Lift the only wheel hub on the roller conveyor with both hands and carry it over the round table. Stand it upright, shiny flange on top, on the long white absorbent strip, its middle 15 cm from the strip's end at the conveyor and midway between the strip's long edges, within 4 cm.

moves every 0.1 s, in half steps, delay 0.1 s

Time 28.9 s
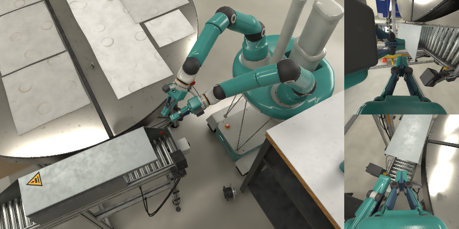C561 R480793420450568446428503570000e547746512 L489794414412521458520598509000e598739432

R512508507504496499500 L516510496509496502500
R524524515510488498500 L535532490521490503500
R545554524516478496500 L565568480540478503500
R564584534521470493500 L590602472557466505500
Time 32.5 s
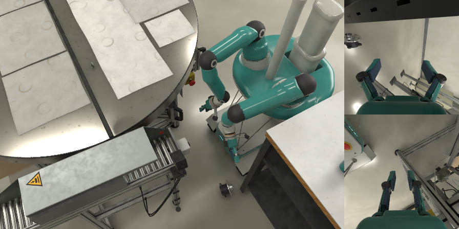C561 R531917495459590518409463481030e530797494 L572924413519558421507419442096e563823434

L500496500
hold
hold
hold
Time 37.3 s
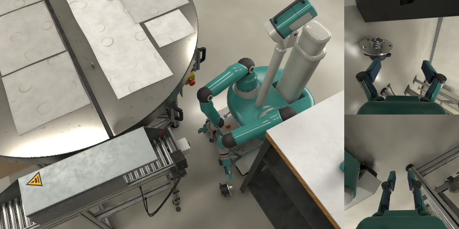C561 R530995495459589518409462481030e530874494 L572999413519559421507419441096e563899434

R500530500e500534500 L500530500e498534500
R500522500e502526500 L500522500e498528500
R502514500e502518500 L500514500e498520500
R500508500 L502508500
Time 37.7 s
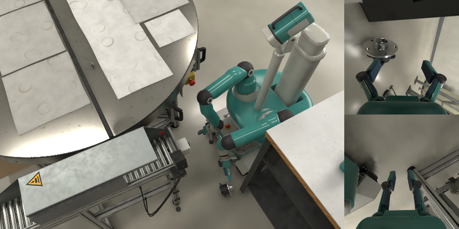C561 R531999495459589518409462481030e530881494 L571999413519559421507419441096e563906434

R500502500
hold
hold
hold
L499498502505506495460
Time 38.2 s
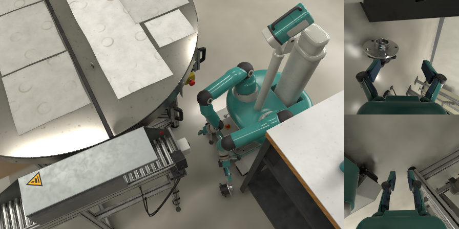C561 R531999495459589518409462481030e530882494 L572999413519559421507419441096e563907433

L495500503511516485460
L490500502522530472460
L488502503531540459460
L489502505536546454460
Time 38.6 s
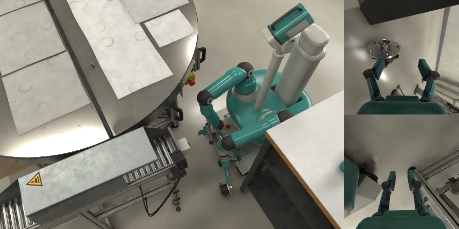C561 R531999495459589518409462481030e530882494 L571999414516563424490425435075e563905432

L489504505538548454465
L490506502538548454500
L492508502536548454500
L492508502536550454500
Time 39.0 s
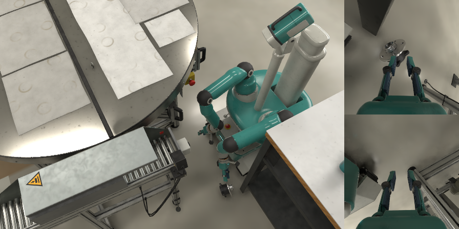C561 R531999495459589518409462481030e530883494 L568999415517577438445455430026e565898426

L494510501538550452500
L494512499538548452500
L494514499536546454500
L497516497532540461500
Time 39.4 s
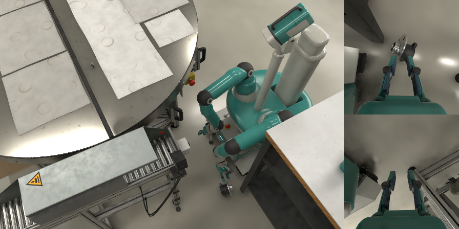C561 R531999495459589518409462481030e530883494 L567999415527585455412503453026e567897422

L503518495525532469500
L506518492516524480500
L508520492509514487500
L510522489505506495500
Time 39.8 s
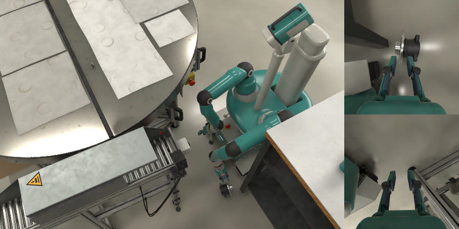C561 R531999495459589518409462481030e530883494 L567999414535585461407527474026e568901421

L512524489
L512524489
L510522489
L506516492
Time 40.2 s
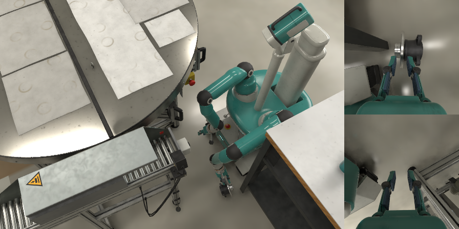C561 R531999495459589518409462481030e530883494 L569999411537585462407530477026e570906419

L505510495500500500474
R500498500 L503504497
hold
hold
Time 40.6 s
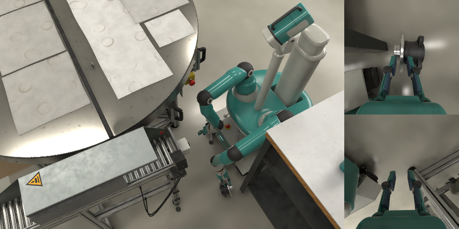C561 R531999495459589518409462481030e530883494 L571999410537585463407530477022e571909418

hold
hold
hold
hold
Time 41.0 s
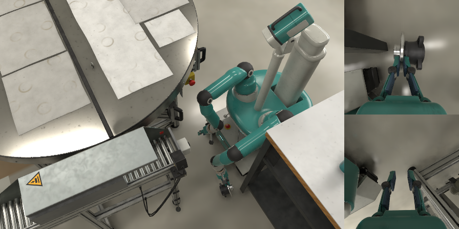C561 R531999495459589518409462481030e530883494 L571999410537585462407530477008e571909418

L498494499498500500500
L495490497
L492488502
L489486507
L484486520498502500500
L478486536
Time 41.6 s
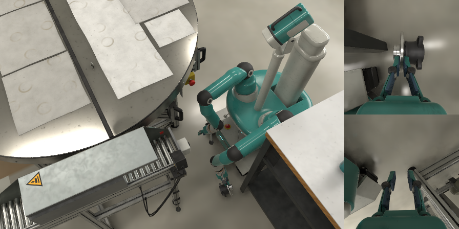C561 R531999495459589518409463481030e530883494 L570999410537585463407530477008e571909418

L469486549500504498500
L464486556
L461484561502504501500
L463484560504502501500
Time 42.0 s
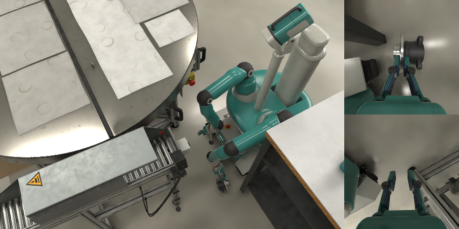C561 R531999495459589518409463481030e530883494 L565999420538585463408532479008e566910427

L462484557506502501500
L464484556506502501500
L462482557509502502500
L460472557509500502500
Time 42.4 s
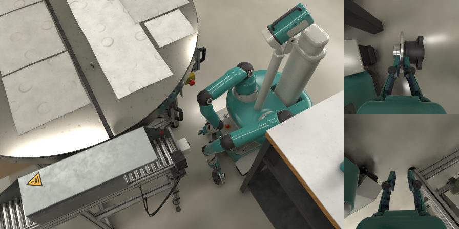C561 R531999495459589518409463481030e530883494 L557999432538586467407533481008e562909437

L461472553509500502500
L462474546509500502500
L469476541506498501500
L475478531504498501500
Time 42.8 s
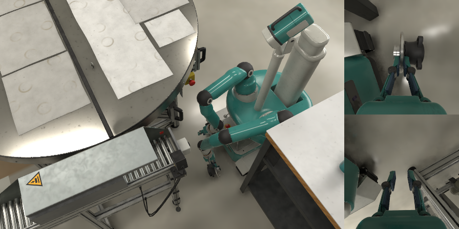C561 R531999495459589518409463481030e530883494 L550999444537590476407534485008e560907444

L482480519502500500500
L486482512500500500500
hold
hold
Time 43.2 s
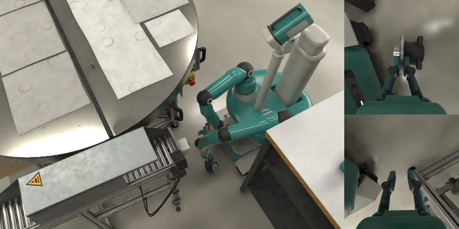C561 R531999495459590518409463481030e530883494 L546999449537591480407535486008e560908447

hold
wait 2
L498482500496500499500
L498486500496502499500
L502490501496508499500
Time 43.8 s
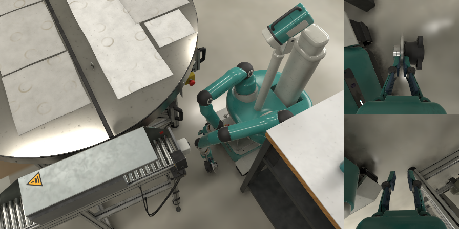C561 R531999495459590518409463481030e530883494 L546999449537591480407535486008e559907447

L506492501498516500500
L510488498500526500500
L509484494502534500500
L510484491504534499500
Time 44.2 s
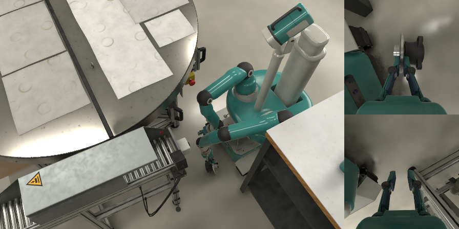C561 R531999495459589518409463481030e530883494 L547999449534591476406535497008e559907448

L508484490505534497500
L507484488505532497500
L505484488505532497500
L505484486507532496500
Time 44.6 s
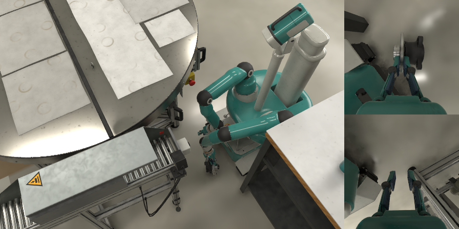C561 R531999495459589518409463481030e530883494 L549999446528592472409535523008e559904445

L503484487507534494500
L501484487505532495500
L499484488505532495500
L499484488505534495500
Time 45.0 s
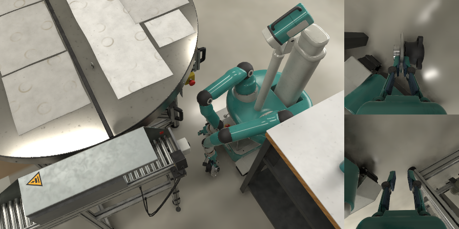C561 R531999495459589518409463481030e530883494 L550999443524593471419536546008e560902442

L497484488503534497500
L498484490501534498500
L498484492501534498500
L499484494500534498500
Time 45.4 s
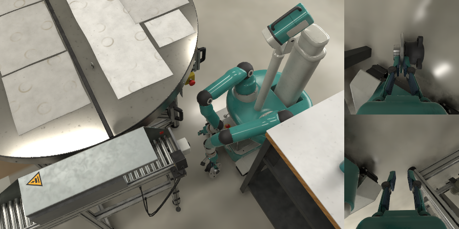C561 R531999495459589518409463481030e530883494 L550999440519593469435535567008e560901440

L499484496498536499500
L499484496498536499500
L499484496498536499500
L499484496498536499500
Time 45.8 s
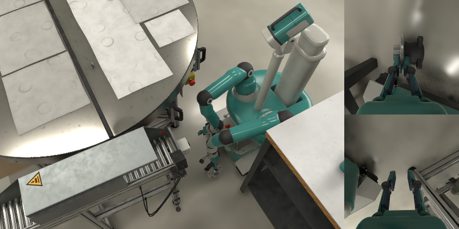C561 R531999495459590518409463481030e530883494 L550999439511593465455536582008e560900439

R502500501 L498484499496536499500
R509506504500498498500 L498484500496534499500
R518522508499496494500 L498484500496534499500
R531544509496494491500 L500484500496536499500
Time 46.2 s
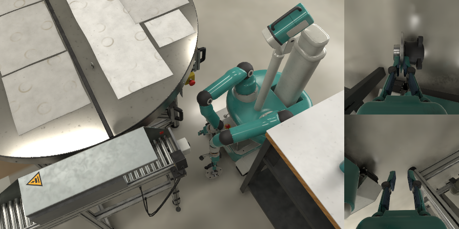C561 R531999495460590518409463481030e530883494 L550999438502592461479538590008e560900439

R536556504491492488500 L500484500496536499500
R535558493489490488500 L500484500494536499500
R529554483485490489500 L500484500494536499500
R524552473483488490500 L500484500494536499500
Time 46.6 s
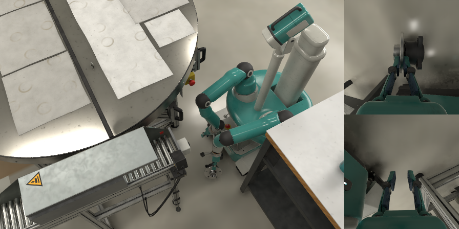C561 R538999495466593511407469477030e528894496 L550999438491591460505541591008e561901438

R520548462481488490500 L500484502494534501500
R515546453479486491500 L500484500494534501500
R508540447476484494500 L502484500494536501500
R501536438474482494500 L502484500494536501500
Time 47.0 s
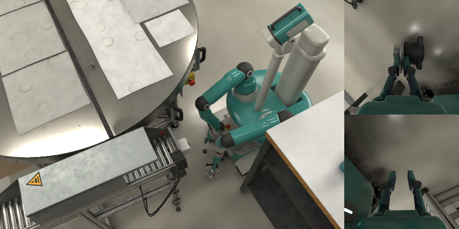C561 R542999488473596496408473473030e528905498 L549999438480590461528544585008e562902435

R494530432472480496500 L502486500496536501500
R486524425473478498500 L501486498496536501500
R477518423473476500500 L501486498497536503500
R468512421474472504500 L501484498497536503500
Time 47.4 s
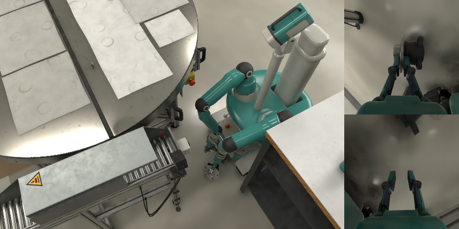C561 R541999473478594475411470465030e529913501 L549999437469589466550546573008e564904428

R460506421475470506500 L499484496496532501500
R452498423476468510500 L499484496496528501500
R456494437482472511500 L499486496499524502500
R467492457488480509500 L501486498499516502500
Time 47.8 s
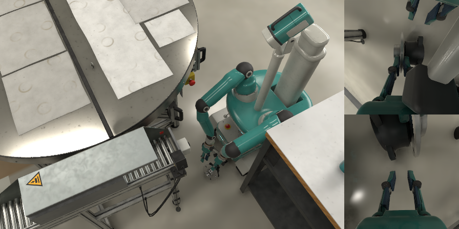C561 R534999456482587455422459453030e529918503 L549999436461588474567547558008e568905421

R478492477493488506500 L502486500498508500500
hold
R498494499
hold
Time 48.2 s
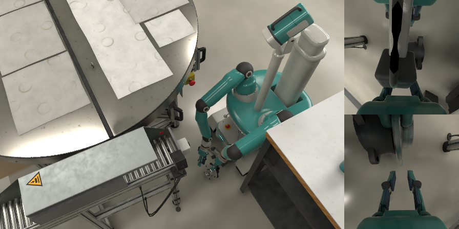C561 R529999450483584449429454448030e529919503 L549999436459588477571547552008e570905419

hold
hold
R503502489496498499492
R509508477493496498500
R515512470493494496500
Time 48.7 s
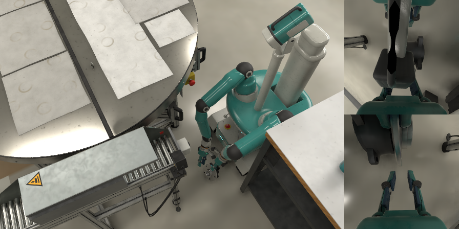C561 R529999449484583447429453448030e529920503 L549999436458588477571547552008e570906418

R516512465490494494500
R515512468490494494500
R512510472492494494500
R509506479493496496500
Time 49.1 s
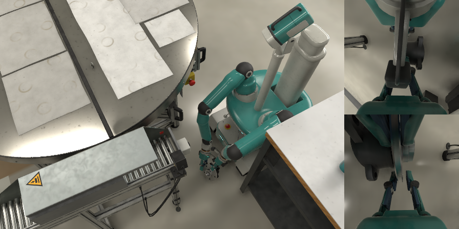C561 R532999443489581442429453448022e533925502 L549999436458588477571547553008e570906419

R507502488
R503498495498498500500
hold
hold
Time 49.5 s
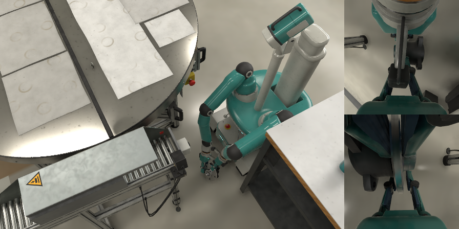C561 R533999439492579439429453447022e535928501 L549999436459588477571547553008e570906419

R500496500500500500478
hold
hold
hold
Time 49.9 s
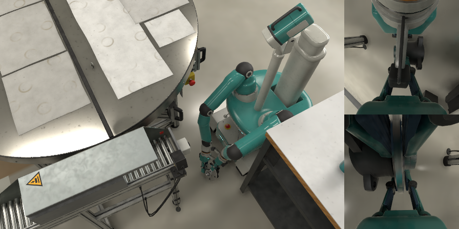C561 R533999439493579439429453447009e535928501 L549999436459588477571547553008e570906419

hold
hold
L502484500
R501492498 L502480500
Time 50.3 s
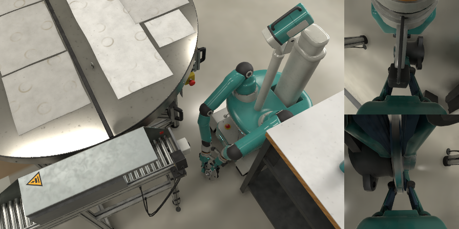C561 R533999439493579439429453447008e535928501 L549999436459588477571547552008e570905418

R501486494498500500500 L501474498497498503500
R499474488496498501500 L501462494495496503500
R500464484496496501500 L502452489495496503500
R501456479496494501500 L503444487495494503500
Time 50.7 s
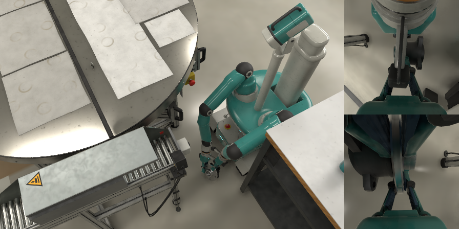C561 R534999438494578438430452447008e535926501 L549999435459588475570548553008e569903419

R503456479494494499500 L505444486494494501500
R501458479494494499500 L503446487494494501500
R500464484496496501500 L502452489495494503500
R501474487496496501500 L502462493
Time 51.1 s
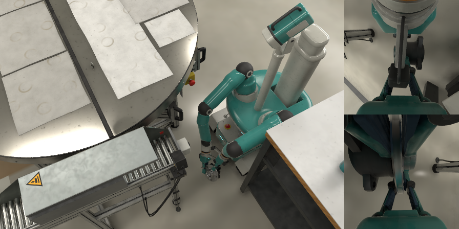C561 R534999433497576435432450446008e533919498 L550999432460587470568550554008e568895419

R500482492 L501470496497498503500
L502478500
hold
hold
